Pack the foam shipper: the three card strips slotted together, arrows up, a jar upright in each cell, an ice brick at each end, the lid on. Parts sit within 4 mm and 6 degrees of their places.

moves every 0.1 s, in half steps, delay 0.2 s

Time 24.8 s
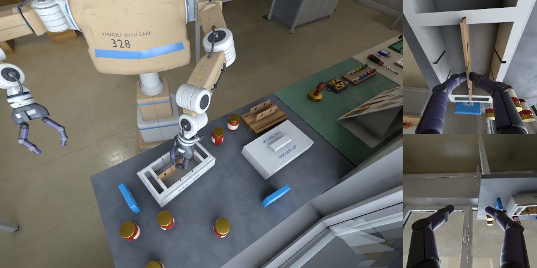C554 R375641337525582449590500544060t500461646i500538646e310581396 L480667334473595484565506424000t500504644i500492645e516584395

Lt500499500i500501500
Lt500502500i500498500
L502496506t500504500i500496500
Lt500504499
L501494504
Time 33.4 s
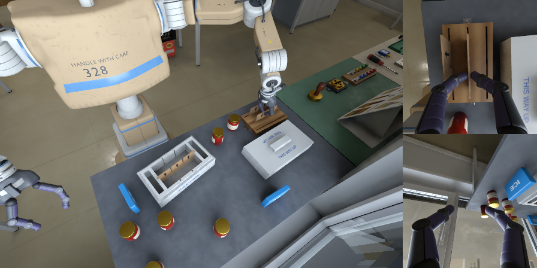C554 R399641283541582460570500572060t500461646i500538646e318581316 L577667403522597514551500414001t500508647i500490647e548572437

Lt500481489i500528484
Lt500475483i500536475
Lt500476484i500535476
L499496502t500476485i500535476
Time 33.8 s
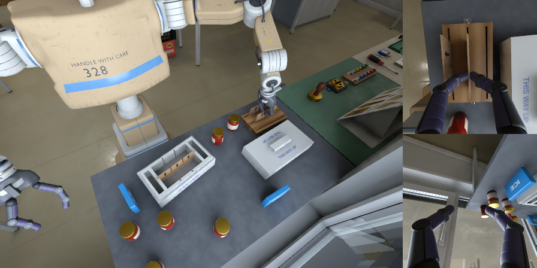C554 R399641283541582460570500572060t500461646i500538646e318581316 L577667403522597514551500414000t500505645i500492646e548572437

L499484502
L497468503
L494446500500502500500
L486430494500506500500
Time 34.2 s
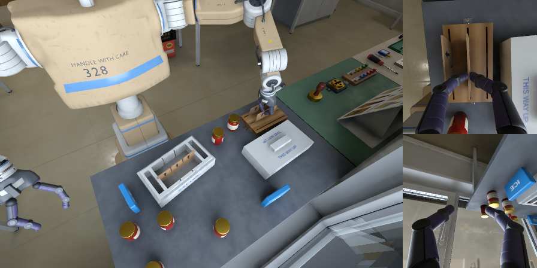C554 R399641283541582460570500572060t500461646i500538646e318581316 L577666403522597514551500414000t500505645i500492646e548570438

L465426479500514500500
L441430465500520500500e487456483
L425442454502526499500e482454468
L417458448502530499500e476452455
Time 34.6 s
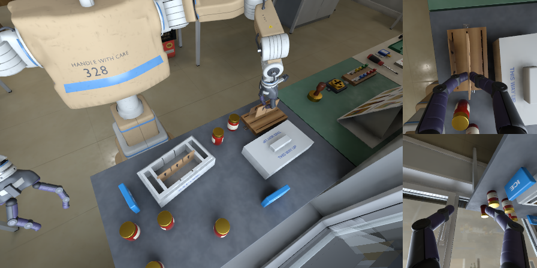C554 R399641283541582460570500572060t500461646i500538646e318581316 L570650399523597511543499410000t500505645i500492646e547562439

L413470447501532502500e475460451
L408476446501534502500e474468447
L410482446501532502500e468468443
L410484444501534502500e458462437
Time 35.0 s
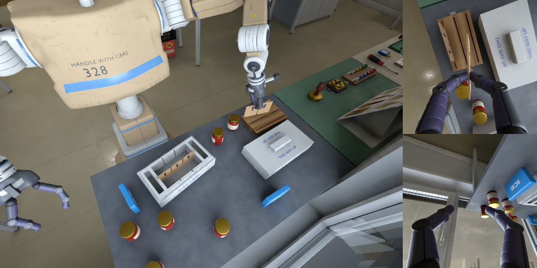C554 R399641283541582460570500572060t500461646i500538646e318581316 L555643388526596506524500403000t500505645i500492646e542554431

L410486444501534502500
L408488444501534502500
L410490446499534502500
L410492446499534502500
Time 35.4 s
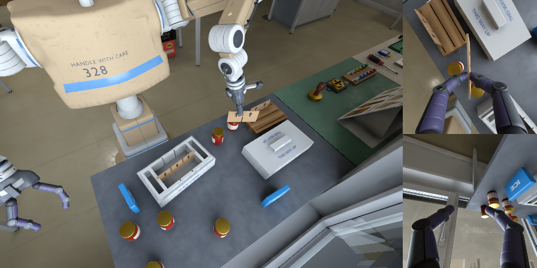C554 R399641283541582460570500572060t500461646i500538646e318581316 L536640375527596500499501400000t500505645i500492646e533547417

L410492444500534500500
L410494444500534500500
L410494444499534502500e442494447
L412494445499534502500
